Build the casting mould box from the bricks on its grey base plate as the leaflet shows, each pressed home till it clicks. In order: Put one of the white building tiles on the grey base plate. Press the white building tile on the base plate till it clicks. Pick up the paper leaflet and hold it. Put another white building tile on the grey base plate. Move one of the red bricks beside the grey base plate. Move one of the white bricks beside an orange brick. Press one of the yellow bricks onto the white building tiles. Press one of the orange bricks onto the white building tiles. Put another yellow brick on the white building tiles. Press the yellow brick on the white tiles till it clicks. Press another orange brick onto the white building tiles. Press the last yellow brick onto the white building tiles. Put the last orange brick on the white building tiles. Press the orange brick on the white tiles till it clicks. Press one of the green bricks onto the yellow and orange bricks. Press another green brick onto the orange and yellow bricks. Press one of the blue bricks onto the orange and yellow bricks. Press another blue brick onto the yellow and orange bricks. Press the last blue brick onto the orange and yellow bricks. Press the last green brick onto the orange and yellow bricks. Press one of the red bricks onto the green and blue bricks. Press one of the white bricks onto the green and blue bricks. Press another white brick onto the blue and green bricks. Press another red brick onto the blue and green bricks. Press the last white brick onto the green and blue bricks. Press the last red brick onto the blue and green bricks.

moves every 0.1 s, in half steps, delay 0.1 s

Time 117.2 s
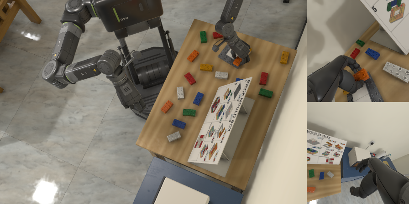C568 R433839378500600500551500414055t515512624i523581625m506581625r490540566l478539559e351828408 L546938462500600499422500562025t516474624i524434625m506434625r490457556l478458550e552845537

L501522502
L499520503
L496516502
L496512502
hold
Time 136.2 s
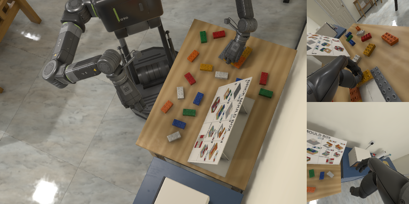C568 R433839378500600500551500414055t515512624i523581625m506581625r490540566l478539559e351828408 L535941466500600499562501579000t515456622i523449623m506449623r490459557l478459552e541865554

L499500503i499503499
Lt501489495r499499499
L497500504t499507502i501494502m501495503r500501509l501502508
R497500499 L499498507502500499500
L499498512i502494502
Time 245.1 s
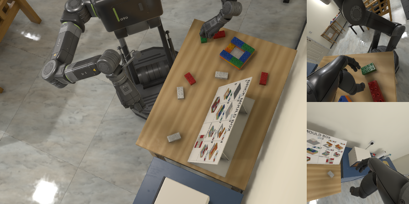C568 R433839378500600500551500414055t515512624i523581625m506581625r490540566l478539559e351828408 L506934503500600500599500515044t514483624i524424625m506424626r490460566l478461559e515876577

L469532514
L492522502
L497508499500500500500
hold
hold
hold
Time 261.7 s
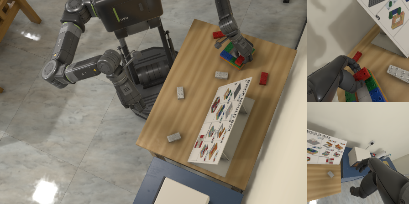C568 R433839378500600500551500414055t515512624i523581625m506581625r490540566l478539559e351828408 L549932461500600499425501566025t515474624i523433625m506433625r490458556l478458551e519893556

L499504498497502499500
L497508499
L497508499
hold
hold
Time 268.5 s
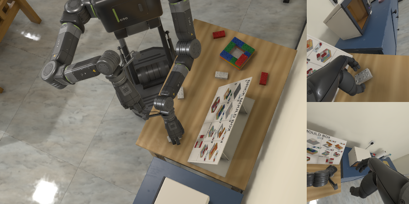C568 R433839377500600500551500414055t515512624i523581625m506581625r490540566l478539559e351828408 L459944366500600500468500595038t515480624i523427625m507427625r490460566l479461560e484897462

L499512503t500491500i500511500
L500502504500500500500t500502500i500499500m500501499
Lt502488497i499504498m499506497r500500499l500500499
Lt503474491i498510496m499512494r500500497l500500497
L501498502t504465486i498516495m499516493
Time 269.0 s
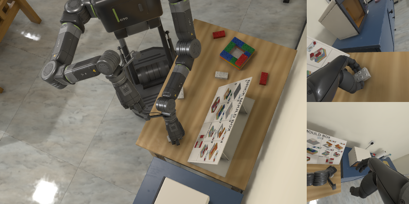C568 R433839377500600500551500414055t515512624i523581625m506581625r490540566l478539559e351828408 L459946366500600500469500595027t515475624i523433625m506433625r490460565l479461559e484897463

Lt504467487m499516493r500500497l501500497
Lt504466487i498517495m499518493r500500497l501499497
L501494502
L503478505500502500500r500500497l500500498
L506462515500506500500t503466486l500500498
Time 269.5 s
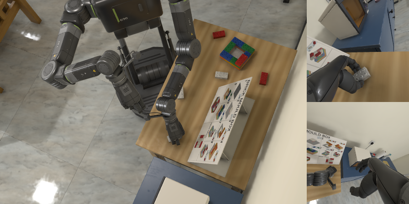C568 R433840377500600500551500414055t515512624i523581625m506581625r490540566l478539559e351828408 L459946366500600500469500595025t515474624i523433625m506434625r490460561l479460555e484897463

L515454551500522500500r500499497l500500498
L524456589500538500500e589528562
L526452611500546500500l500499499e604522574
L520442607500546500500
L506420573501534502500r500499499l500499499
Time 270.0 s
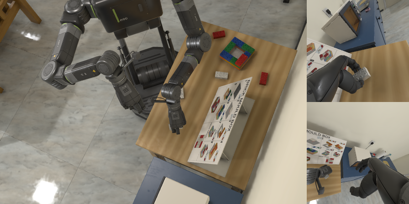C568 R433839378500600500551500414055t515512624i523581625m506581625r490540566l478539559e351828408 L463934384500600499495501600025t515474624i523433625m506434625r490459557l479460552e504902477

L499406541503524501500
L522414547502532499500
L554442573502548499500r499499499l500499499
L578464595501554502500
L584472601501552502500
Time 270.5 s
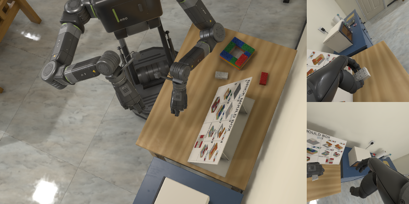C568 R432840377500600500551500414055t515512624i523581625m506581625r490540566l478539559e351828408 L470916400500600500528500596025t515474624i523433625m506434625r490458556l478458551e521895486

L587478602501544502500
L583482599501534502500
L581488600
L579492601
L578496597502488499500
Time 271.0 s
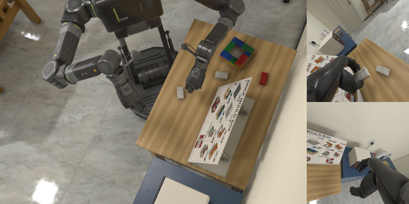C568 R433839378500600500551500414055t515512624i523581625m506581625r490540566l478539559e351828408 L491912426500600499554501584025t515474624i523433625m506434625r490458556l478458551e542881516

L575498592502476499500
L558500573502476499500t502467487r500499500
L542502550
L533506533500494500500e522392529
L530506527500494500500e526352502
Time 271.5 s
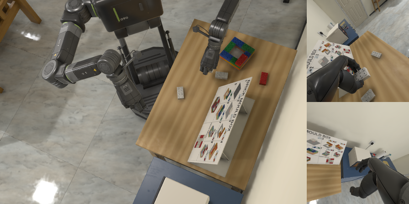C568 R433839378500600500551500414055t515512624i523581625m506581625r490540566l478539559e351828408 L506913445500600500542500591025t514474624i523433625m506434625r490457556l478458551e551854537

L528506528502494499500e518322470
L529506530e505340466
L529508530501502502500e492382468
L534510527501506502500
L534512527500508500500
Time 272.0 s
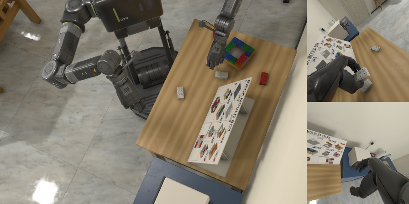C568 R433839378500600500551500414055t515512624i523581625m506581625r490540566l478539559e351828408 L514915452500600500540500592025t514474624i523433625m506433625r490457556l478458551e552819529

L538512525499508498500
L537512524499508498500
L547520525499516498500
L569534537498530501500
L579544544501538502500
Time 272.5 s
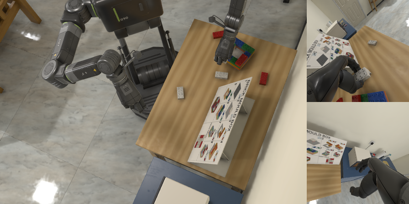C568 R433839377500600500551500414055t515512624i523581625m506581625r490540566l478539559e351828408 L526920459501600500550500587025t514474624i523433625m506433625r490457556l478458551e544799502

L566544540501532502500
L538532525501520502500
L515514512500508500500
hold
L496496500
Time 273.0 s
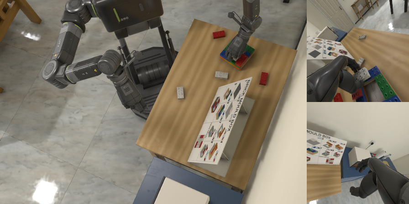C568 R433839378500600500551500414055t515512624i523581625m506581625r490540566l478539559e351828408 L538928466499600500566500575025t514474624i523433625m506433625r490457556l478458551e545805495

hold
hold
hold
hold
L496498500
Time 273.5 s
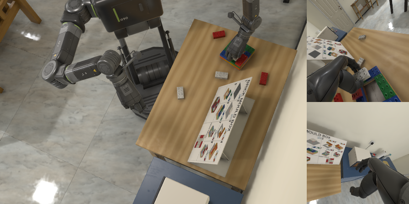C568 R433839378500600500551500414055t515512624i523581625m506581625r490540566l478539559e351828408 L538928466500600500566500575025t514474624i523433625m506433625r490457556l478458551e545805495

hold
hold
hold
L494498501
L494502501499502503500
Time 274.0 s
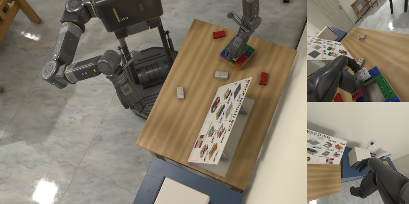C568 R433839378500600500551500414055t515512624i523581625m506581625r490540566l478539559e351828408 L537928466500600500566500575025t514474624i523433625m506433625r490457556l478458551e545805495

L494508501
L496516502
L498520501
L500522500
L500516500
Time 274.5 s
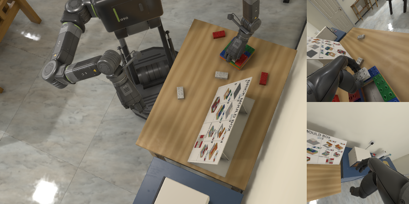C568 R433839378500600500551500414055t515512624i523581625m506581625r490540566l478539559e351828408 L537933465498600500566501575025t514474624i523433625m506433625r490457556l478458551e547810495

L500510500
L500504500
hold
L498500501
Le498504492
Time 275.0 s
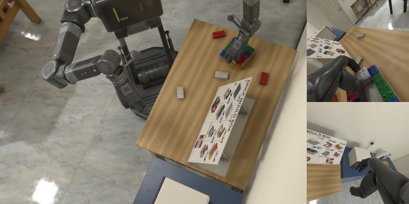C568 R433839378500600500551500414055t515512624i523581625m506581625r490540566l478539559e351828408 L537934465498600500566501575025t514474624i523433625m506434625r490457556l478458551e547812495

hold
hold
hold
L498508501
L498516501
L498520501
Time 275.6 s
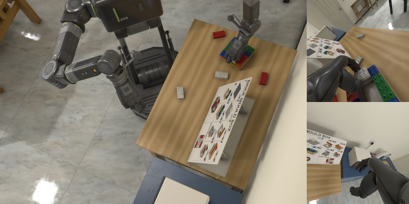C568 R433839378500600500551500414055t515512624i523581625m506581625r490540566l478539559e351828408 L537935465498600500566501575025t514474624i523434625m506434625r490457556l478458551e547812494

L500524500t505466487
L500524500
L501526502
hold
hold
